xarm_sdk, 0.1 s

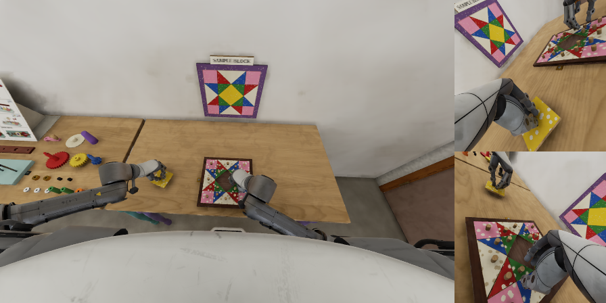R 379 -33 855, 0 0 -100, 80 60 0, 27, tips 15 29 134, 26 72 136, 7 73 135, -11 44 70. L 418 351 843, 0 -1 -100, -80 60 -1, 4, tips 17 -40 134, 26 -58 136, 7 -61 135, -10 -43 65. Base. Head 2 57. Camera 123 5 1557, 54 2 -84, 4 -100 0
right.set_servo_cartesian([378.9, -32.9, 854.6, -179.9, 0.2, 126.6])
right.set_gripper_position(225)
right.move_thumb(15.0, 28.9, 134.1)
right.move_index(25.9, 72.4, 135.6)
right.move_middle(6.6, 72.7, 135.4)
right.move_ring(-11.1, 43.5, 70.5)
left.set_servo_cartesian([418.0, 351.2, 843.0, -179.6, -0.2, -126.8])
left.set_gripper_position(29)
left.move_thumb(16.8, -39.8, 134.3)
left.move_index(25.7, -57.9, 136.0)
left.move_middle(6.7, -61.2, 135.4)
left.move_ring(-10.5, -43.4, 64.8)
base.move(0.0, 0.0, 0.0)
head.move(2.1, 57.1)

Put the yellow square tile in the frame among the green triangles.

right.set_servo_cartesian([384.7, -56.8, 873.0, -179.8, 0.1, 126.5])
right.set_gripper_position(226)
right.move_thumb(15.4, 29.2, 134.1)
right.move_index(25.9, 72.2, 135.6)
right.move_middle(6.6, 72.7, 135.3)
right.move_ring(-11.1, 43.5, 70.9)
left.set_servo_cartesian([418.7, 330.3, 867.9, -180.0, 0.1, -129.8])
left.set_gripper_position(0)
left.move_thumb(17.4, -47.4, 132.3)
left.move_index(25.1, -54.3, 134.8)
left.move_middle(6.6, -58.6, 134.7)
left.move_ring(-10.5, -44.4, 62.8)
head.move(2.0, 57.0)
